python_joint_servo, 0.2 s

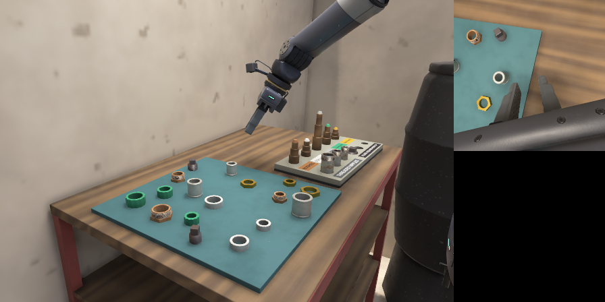R joints 18 50 73 34 41 110, 658 -111 940, 43 24 -87, 48 -88 -1, 30. Torso joints 530. Base. Camera 204 628 1168, 55 -77 -32, -81 -59 0
arm.servo_j([0.319, 0.875, 1.266, 0.590, 0.721, 1.925])
arm.gripper.move(0.030)
torso.move(0.530)
base.move(0.000, 0.000, 0.000)

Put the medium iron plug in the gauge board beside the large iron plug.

arm.servo_j([0.244, 0.947, 1.129, 0.562, 0.785, 1.952])
